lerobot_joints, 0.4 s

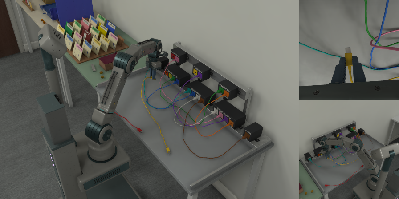R joints -20 34 10 73 -4 78 30, 565 263 106, -9 -2 -100, 2 -100 1, 13. Torso joints 330. Base. Camera -368 -1210 1279, 41 67 -62, 84 -54 -2
{"j1.pos": -20.4, "j2.pos": 34.3, "j3.pos": 10.5, "j4.pos": 73.1, "j5.pos": -4.2, "j6.pos": 78.1, "j7.pos": 29.6, "grip.pos": 11, "t1.pos": 330.3, "forward.pos": 0.0, "left.pos": 0.0, "turn_left.pos": 0.0}

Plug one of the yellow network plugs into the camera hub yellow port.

{"j1.pos": -23.9, "j2.pos": 29.2, "j3.pos": 7.0, "j4.pos": 83.5, "j5.pos": -12.5, "j6.pos": 57.6, "j7.pos": 34.7, "grip.pos": 0, "t1.pos": 330.1, "forward.pos": -0.1, "left.pos": 0.0, "turn_left.pos": 0.0}
